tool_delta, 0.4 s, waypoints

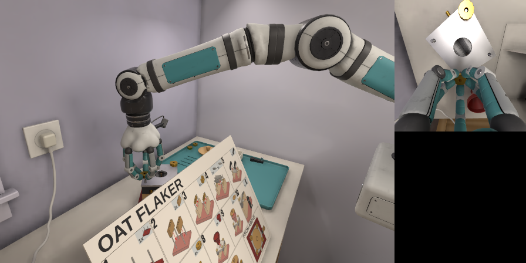R -135 335 540, 4 100 5, 8 5 -100, 21, tips 0 -17 146, 17 -5 146, 11 15 146, -11 16 145, -18 -6 146. Base. Camera 1259, 1 36 93, 100 -4 0

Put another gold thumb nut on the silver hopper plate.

R501501505500500500485t500508496i490504494m492492494r507491494l511505494 B500500500
